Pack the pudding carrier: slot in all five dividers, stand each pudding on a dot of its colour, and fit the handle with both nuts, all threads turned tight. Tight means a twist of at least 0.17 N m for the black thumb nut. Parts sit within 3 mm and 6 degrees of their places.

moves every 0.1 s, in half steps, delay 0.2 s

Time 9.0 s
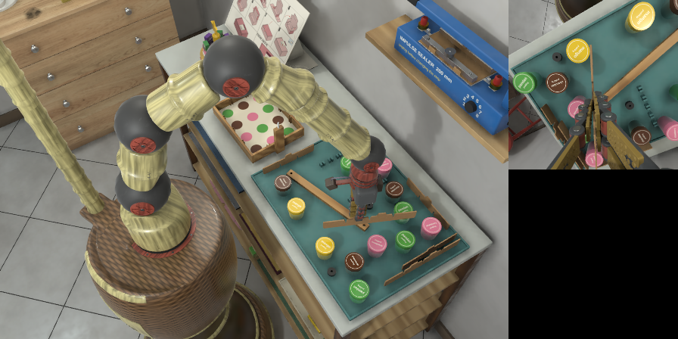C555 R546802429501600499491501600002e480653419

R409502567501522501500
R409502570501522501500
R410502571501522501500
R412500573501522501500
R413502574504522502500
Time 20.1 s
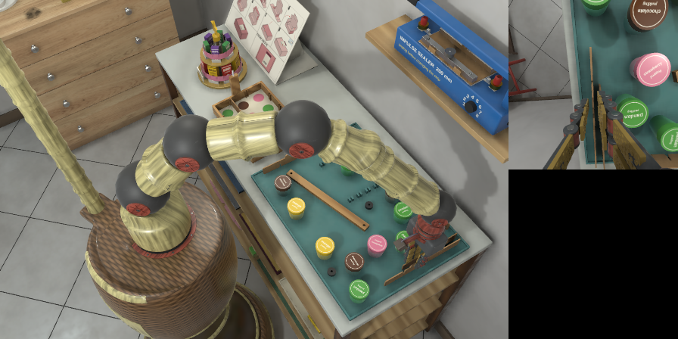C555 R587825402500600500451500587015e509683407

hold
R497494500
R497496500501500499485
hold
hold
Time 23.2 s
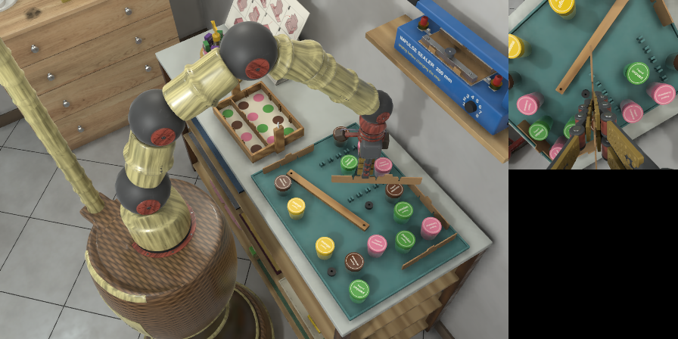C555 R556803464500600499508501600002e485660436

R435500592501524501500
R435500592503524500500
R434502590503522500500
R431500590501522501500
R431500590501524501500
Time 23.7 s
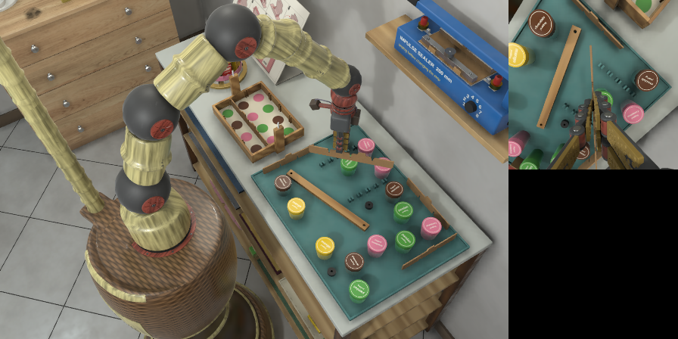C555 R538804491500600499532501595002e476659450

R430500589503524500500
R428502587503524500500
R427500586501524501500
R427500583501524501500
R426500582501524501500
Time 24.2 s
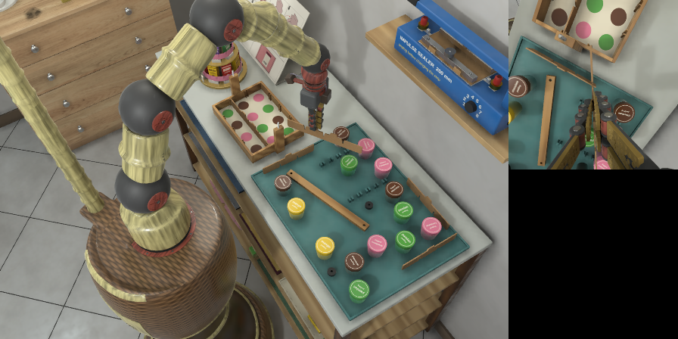C555 R521805512501600499550500587002e469660459

R426502582503522500500
R424500580503522500500
R423500579501524501500
R422500577501524501500
R425502574501524501500
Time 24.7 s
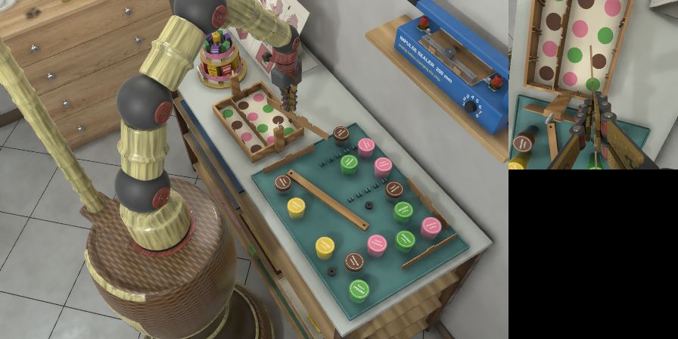C555 R501806533501600499567500574002e460662471

R429504567501522501500
R436508558501518501500
R448512547503516500500
R461518534503514500500
R475522521501510501500
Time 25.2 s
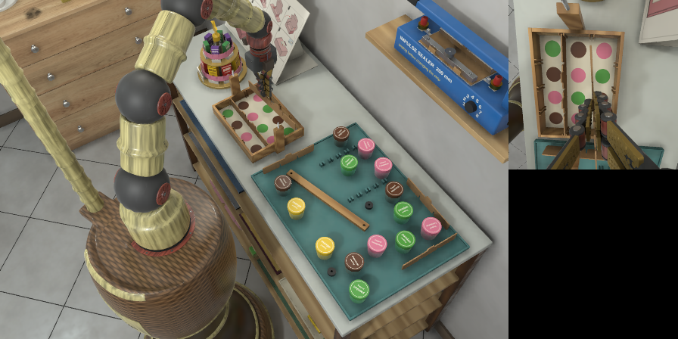C555 R482808551501600499580500560002e451666481

R488522508501506501500
R496514501
hold
hold
hold
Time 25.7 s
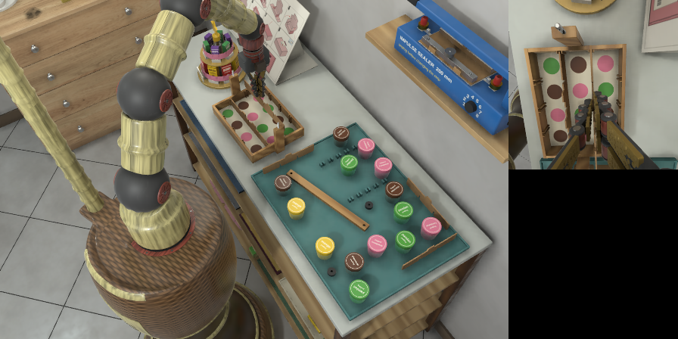C555 R477814556500600499584500554002e448670486

hold
hold
R504496496
hold
R503496494
hold
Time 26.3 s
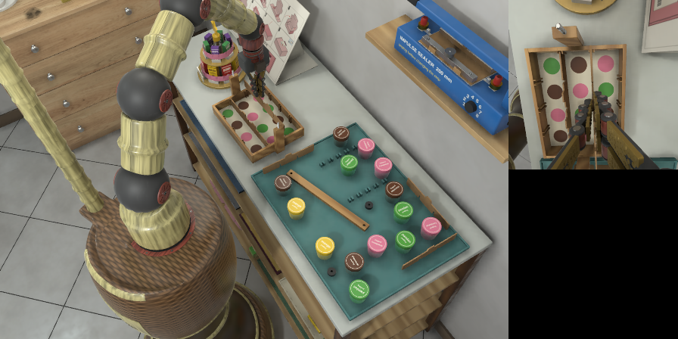C555 R477814556500600499584500554002e449670486

hold
hold
R500510497
R499524496500502500500
R499532496
R499530499
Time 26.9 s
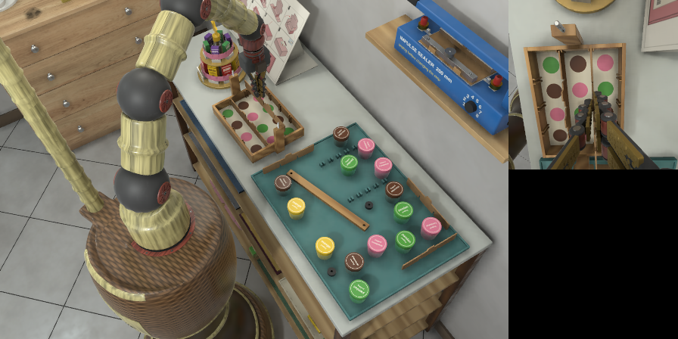C555 R478814555500600500584500554002e449670486

R500530497
R499530496
R502526496
R500520497
R500510497
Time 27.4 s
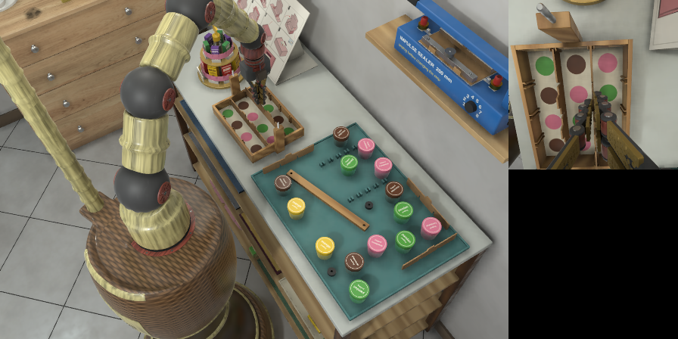C555 R477823555500600499584500554002e450676490

hold
hold
R500496497501500501510
R500498497501500501509
R500498497500500500500
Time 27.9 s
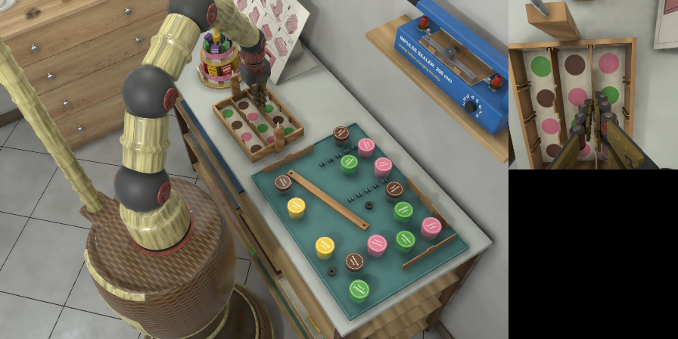C555 R477827555500600500584500554002e451678491

hold
hold
hold
R500492497
R500476497
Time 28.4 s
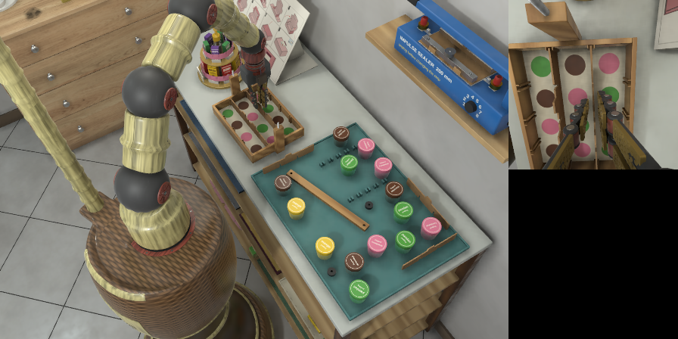C555 R477827555500600499584500554015e451678491

R502456496500498500505
R505440487500490500500
R509434478500480500500
R515440464500470500500
R518448452500464500500
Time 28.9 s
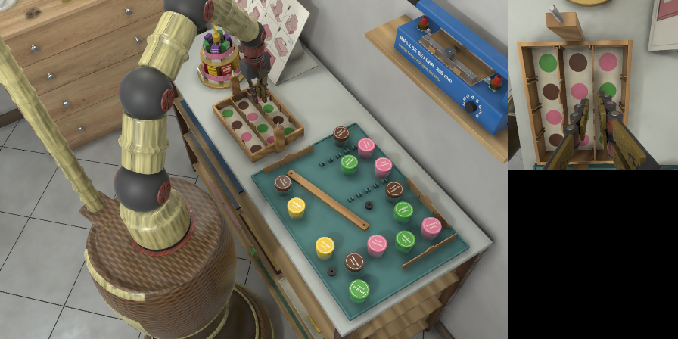C555 R478818554500600500582500558015e450673488

R521456444500462500500
R523458443500462500500
R524460441499464501500
R524460441497464500500
R524462441497462500500
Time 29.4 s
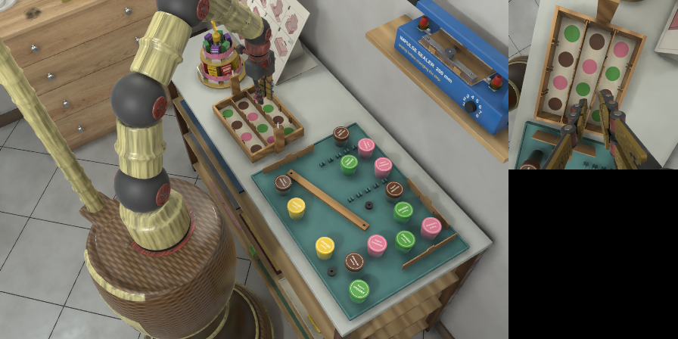C555 R483806542500600501559499581020e450662476

R523464440499462499500
R524466438500464500500
R526466437500464500500
R527468436497462500500
R527474436497462500500
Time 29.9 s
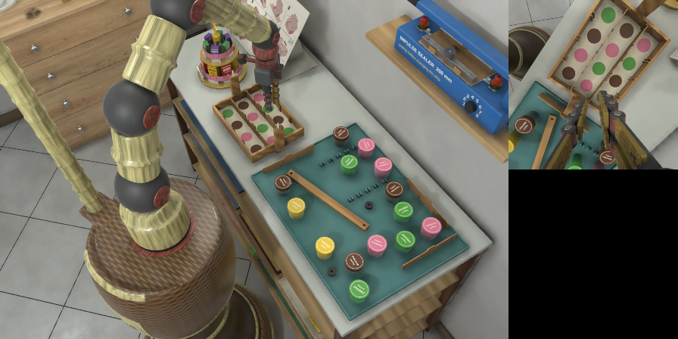C555 R490797527500600501529499596020e450653464

R526482434499462499500
R526492434499462499500
R524508436499462499500
R524526441500464500500
R520544454499464501500
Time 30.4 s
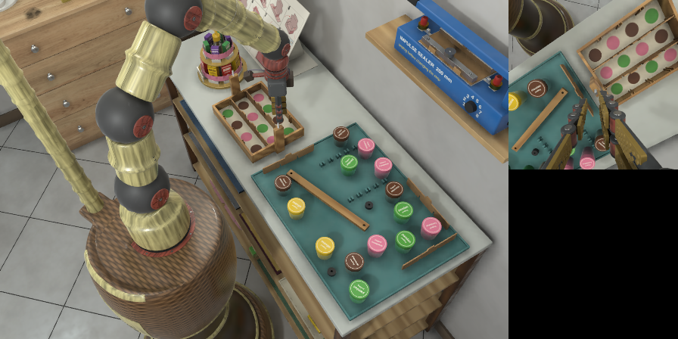C555 R497793510500600500494500600020e451648454

R514556468497464500500
R508558479499466499500
R503554486500468497500
R500542492501474499500
R499530496500482500500
